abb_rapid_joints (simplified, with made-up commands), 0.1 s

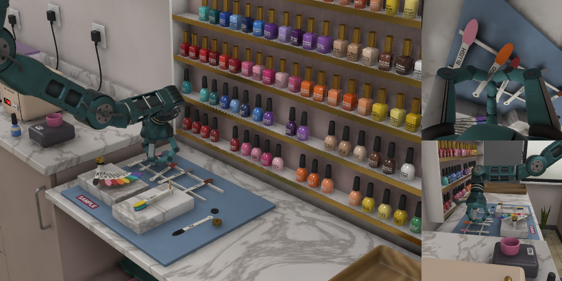R joints 9 44 44 40 -87 89, 609 -12 830, 1 -1 -100, -17 -99 1, 12, tips 0 -17 137, 10 6 136, -12 7 136. Torso joints 696. Base. Camera -672 -1148 1709, 73 53 -43, 59 -81 -1
MoveAbsJ [8.8,43.9,43.6,39.7,-87.3,88.7], v10, fine, tool0;
g_MoveTo 11.5;
Set_thumb [0.0,-16.7,136.7];
Set_index [10.2,5.9,136.4];
Set_middle [-11.9,6.9,135.8];
Set_torso [695.9];
Set_base [0.0,0.0,0.0];

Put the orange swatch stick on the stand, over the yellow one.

MoveAbsJ [9.4,40.9,54.0,38.6,-95.1,82.9], v500, fine, tool0;
g_MoveTo 9.1;
Set_thumb [0.0,-14.8,135.7];
Set_index [9.3,5.5,135.6];
Set_middle [-10.9,6.4,135.3];
